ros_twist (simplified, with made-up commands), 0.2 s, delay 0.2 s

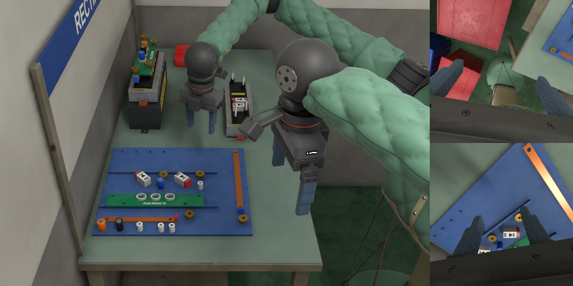R 662 -299 136, 0 -1 -100, -77 63 0, 56. L 607 209 368, 0 0 -100, 0 -100 0, 110. Base. Camera 853 729 876, -17 -77 -61, -98 21 2

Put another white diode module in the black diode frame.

right_twist: {linear: {x: 0.110, y: 0.147, z: -0.135}, angular: {x: -0.01, y: -0.02, z: -0.34}}
right_gripper: {position: 0.056}
left_twist: {linear: {x: 0.002, y: 0.004, z: -0.002}, angular: {x: 0.00, y: 0.00, z: 0.00}}
left_gripper: {position: 0.110}
cmd_vel: {linear: {x: 0.000, y: 0.000}, angular: {z: 0.00}}
